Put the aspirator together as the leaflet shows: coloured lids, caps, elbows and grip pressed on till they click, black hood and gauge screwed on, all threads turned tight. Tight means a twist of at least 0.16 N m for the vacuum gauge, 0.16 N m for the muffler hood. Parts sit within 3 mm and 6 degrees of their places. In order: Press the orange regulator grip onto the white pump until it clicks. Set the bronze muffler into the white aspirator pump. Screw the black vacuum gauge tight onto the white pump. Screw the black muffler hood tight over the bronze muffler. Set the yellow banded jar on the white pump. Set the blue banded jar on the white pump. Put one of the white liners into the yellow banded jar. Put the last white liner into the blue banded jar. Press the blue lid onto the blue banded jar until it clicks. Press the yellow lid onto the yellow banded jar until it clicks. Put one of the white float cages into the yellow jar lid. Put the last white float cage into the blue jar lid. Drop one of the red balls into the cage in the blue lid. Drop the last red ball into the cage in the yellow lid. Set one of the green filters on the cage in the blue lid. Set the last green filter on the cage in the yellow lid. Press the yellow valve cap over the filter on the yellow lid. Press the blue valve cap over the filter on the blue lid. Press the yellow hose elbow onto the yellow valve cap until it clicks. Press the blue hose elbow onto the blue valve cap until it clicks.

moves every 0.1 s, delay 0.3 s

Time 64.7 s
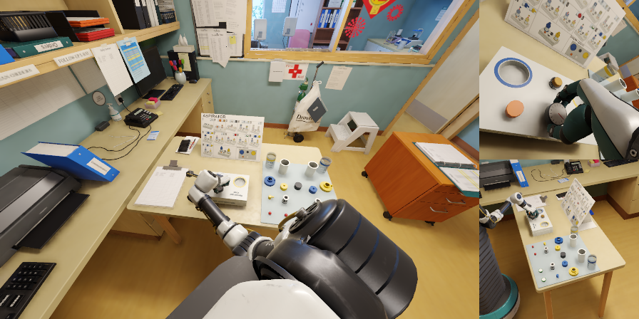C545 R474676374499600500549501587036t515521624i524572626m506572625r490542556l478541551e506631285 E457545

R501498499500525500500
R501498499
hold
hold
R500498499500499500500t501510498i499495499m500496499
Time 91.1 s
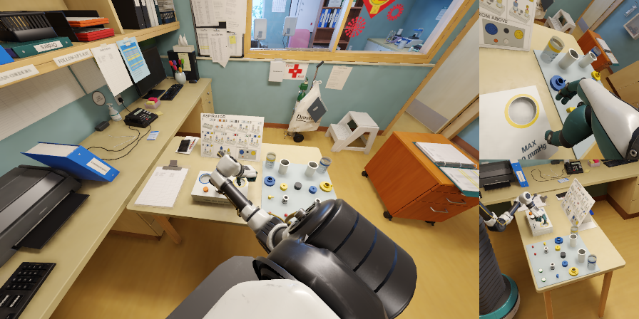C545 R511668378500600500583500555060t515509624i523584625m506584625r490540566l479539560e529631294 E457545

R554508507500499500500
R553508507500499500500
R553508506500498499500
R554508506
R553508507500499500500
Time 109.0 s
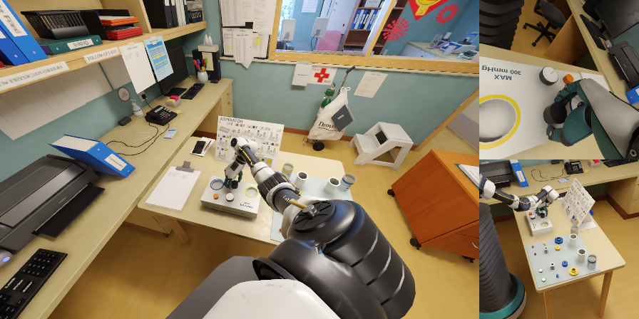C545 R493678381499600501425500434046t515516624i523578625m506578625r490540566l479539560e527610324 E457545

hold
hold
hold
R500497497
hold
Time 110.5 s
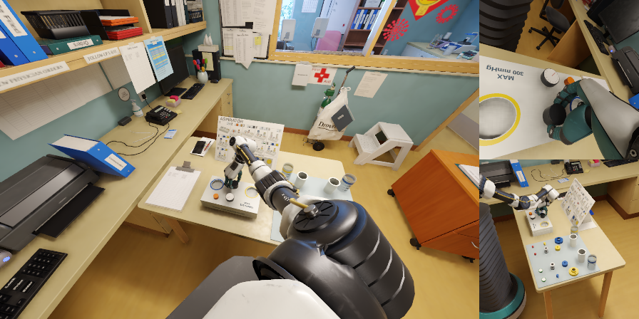C545 R493677380500600500425500434038t515520624i523573626m506573625r490540566l479539560e526609325 E457545

R501498499501547500500t501515498i499494499m500495498r500500497l501500497
R501498498500551501500t502521496i499490498m499492497
R500498498500550501500r500500497
R499498498500549501500t503520495i499488497m500488496r500500497l501500497
R499498498501549500500
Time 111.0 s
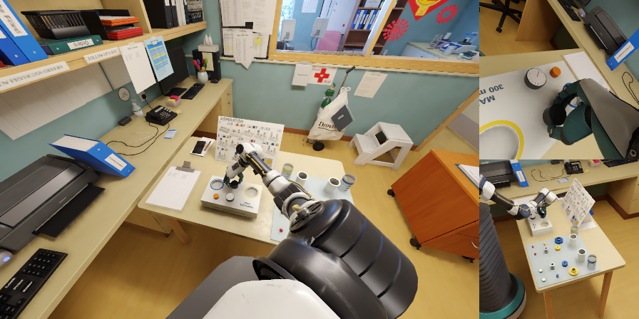C545 R493677380501600500404501473035t515520624i524571625m506570625r490540565l479539559e542616316 E457545

R499498498501548500500r500500497
R499498498501548500500i498488497r500500497l500500498
R499498498500549500500
R499498498500551500500
R500498498501553499500t505519495m499488496r499501498l500501499
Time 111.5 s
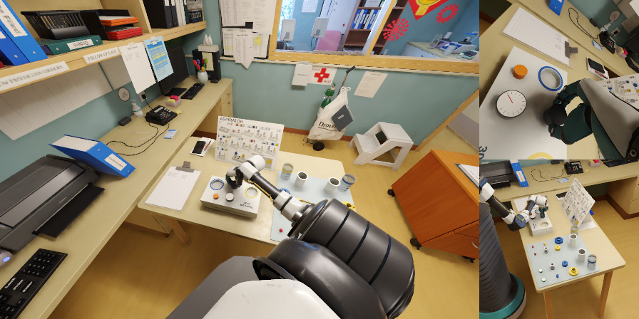C545 R493677380500600499421501561033t513522624i524570626m507571625r491540560l480539554e554623300 E457545

R500498498501556499500
R499498498500558499500
R499498499500559499500t503519496i498487497r500501499l500501499
R499498499500560499500
R499498498500560499500
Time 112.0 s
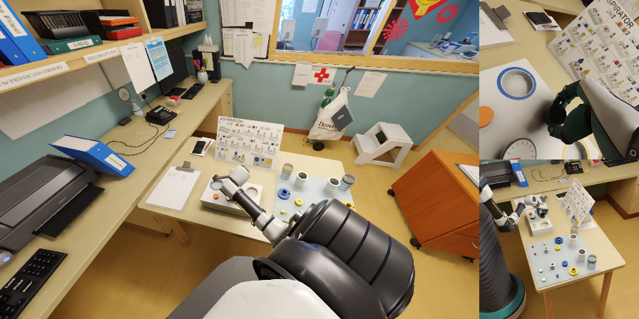C545 R493677380499600500489500599033t515522624i524571626m506571625r490540558l479540552e539632287 E457545

R499499498499560499500r500501499l500501499
R499499499499559499500
R499498499499559499500
R499498498499547499500
R499498498499525499500
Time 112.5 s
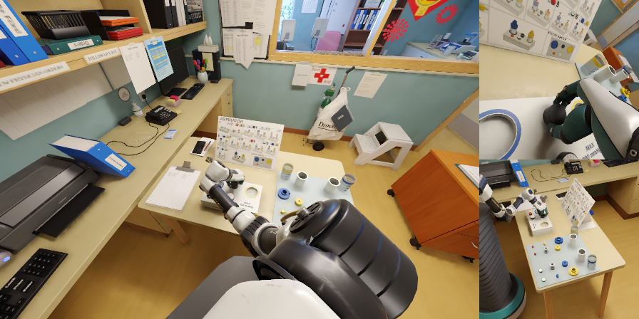C545 R493677381499600500585501553033t516522624i524570626m506570625r490542556l478541551e514629295 E457545

hold
hold
hold
Rt500510498i499494499m500495499r500501500
R499498499500499500500t499500500i500499500m500500501r500500499
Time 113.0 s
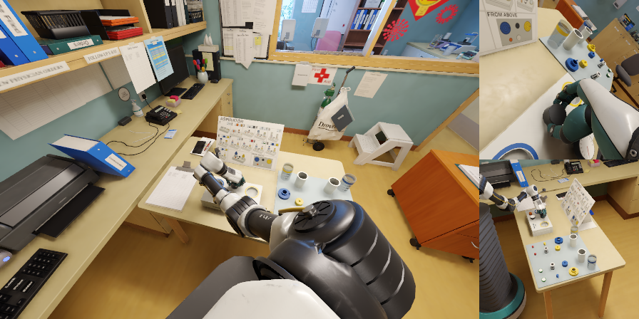C545 R493677380500600500600500503033t515521624i524570626m506570625r490542556l478542551e503619307 E457545

R499498499500496500500t500498500i500502500m500502500r500499500
R499498499500491500500t500496500i500504500m500504500r500499500
R499499499500475500500t500494500i500507500m500506499r500499502l500499501
R500499499500458500500t500496500i500506499m500506499r500499503l501498505
R501498498501447500500t500498500i500503500m500505500r500499507l500499504
R501497498501445500500t500501500m500501500l501498504
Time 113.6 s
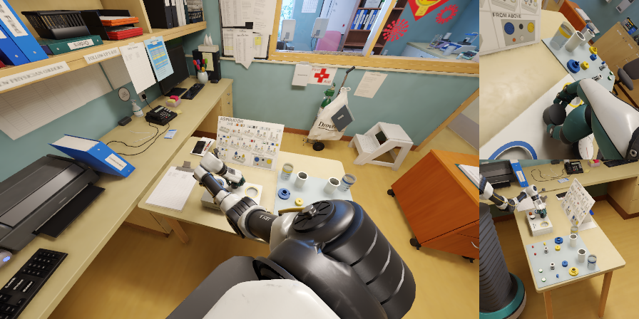C545 R493677381500600500600500509038t515519625i524573626m506572626r490541556l478542551e503620306 E457545

R501498498501445500500i500499500l500499504
R500498499501445500500r500500502l501499504
R500498499501445500500r500500502
R500498499501445501500r500500502
R500499499500445501500r500500502l500500501
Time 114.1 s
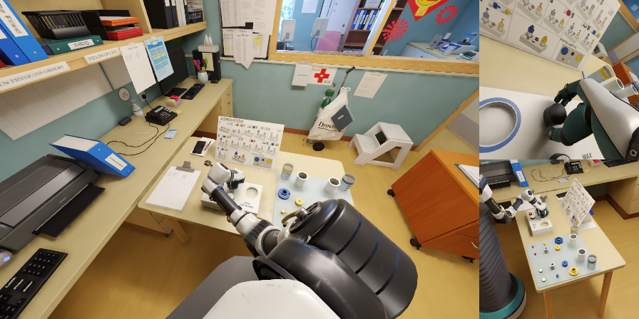C545 R493677381500600499559501580047t515516625i524578626m506578625r490540563l479539556e519631291 E457545

R500498499500445501500
R499498500500447501500
R499498500500449501500
R500498500500451501500
R500498500499453501500
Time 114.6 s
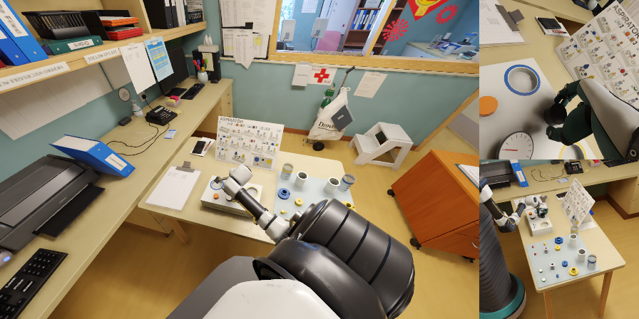C545 R493677380501600500468500595046t515516625i524577625m506578625r490540566l479539559e543631289 E457545

R500498500499454501500
R500498500499453500500
R500498500499452500500
R499497500499450500500
R499497500499449501500
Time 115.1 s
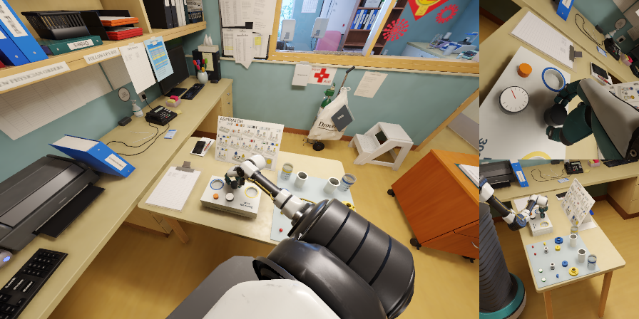C545 R493677380501600500408500539046t515516625i524577625m506578625r490540566l479539560e554622303 E457545

R499497499499450501500
R499498499499454500500
R499497498499465499500
R499496497498481499500
hold
